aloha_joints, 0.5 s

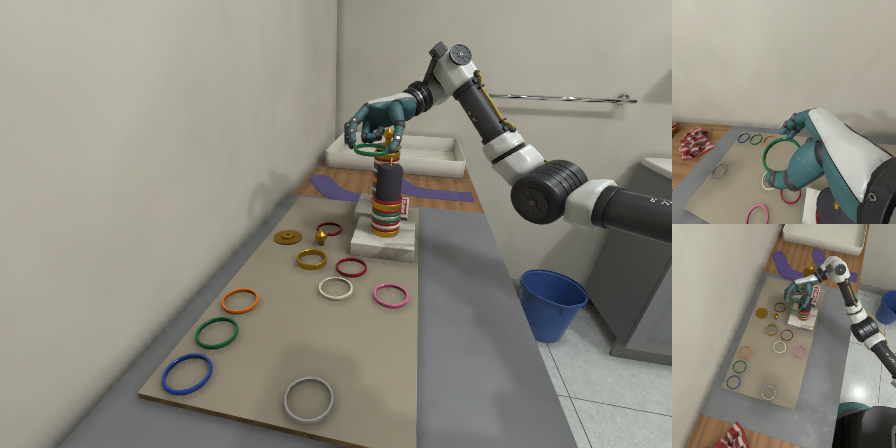R joints 83 53 61 82 -98 18, 593 -486 280, 14 77 -62, 99 -9 10, 63, tips 16 8 124, 24 85 126, 6 86 125, -10 41 62, -21 40 56. Torso joints 177. Base. Camera 577 180 438, 11 -88 -45, -99 -14 2
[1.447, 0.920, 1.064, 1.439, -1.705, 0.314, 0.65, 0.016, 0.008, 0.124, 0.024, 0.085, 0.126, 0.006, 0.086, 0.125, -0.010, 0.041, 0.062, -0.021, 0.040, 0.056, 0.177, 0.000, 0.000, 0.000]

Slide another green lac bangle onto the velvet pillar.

[1.434, 1.062, 0.941, 1.475, -1.690, 0.209, 0.49, 0.016, 0.011, 0.124, 0.024, 0.085, 0.126, 0.007, 0.082, 0.125, -0.010, 0.041, 0.062, -0.021, 0.040, 0.056, 0.177, 0.000, 0.000, 0.000]
